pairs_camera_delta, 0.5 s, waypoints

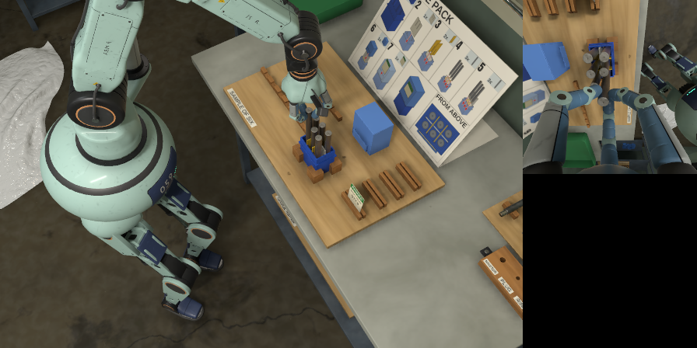R 100 -140 1316, 9 49 87, -99 -5 13, 9, tips 0 -22 146, 6 2 145, -8 2 145. Base. Camera 2067, -6 -51 -86

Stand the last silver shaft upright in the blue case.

position x=-3 y=+21 z=+36 rotation rx=-0.1 ry=+1.4 rz=-0.9 grip=-9 thumb thumb_x=+0 thumb_y=+17 thumb_z=-9 index index_x=-9 index_y=-8 index_z=-7 middle middle_x=+11 middle_y=-14 middle_z=-10
